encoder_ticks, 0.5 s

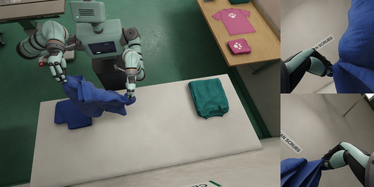R joints 126 53 -61 88 79 -97 92, 547 -80 708, 74 3 -68, 68 -1 74, 0, tips 14 31 105, 19 42 105, 3 37 104. L joints 76 14 7 104 64 -141 80, 575 149 501, 43 -22 -87, -90 -11 -42, 0, tips 14 -29 105, 18 -41 105, 3 -41 107. Torso joints 278. Base. Camera 823 171 1147, -37 6 -93, 16 99 0
3486,2652,1356,3046,2949,949,3092,0,14,31,105,19,42,105,3,37,104,2916,2209,2130,3227,2775,442,2959,0,14,-29,105,18,-41,105,3,-41,107,278,0,0,2048

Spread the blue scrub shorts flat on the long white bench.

3502,2637,1353,3033,2922,944,3082,0,19,71,79,13,13,87,5,25,97,2907,2204,2131,3230,2773,445,2963,0,18,-70,80,14,-14,88,5,-24,96,278,0,0,2048
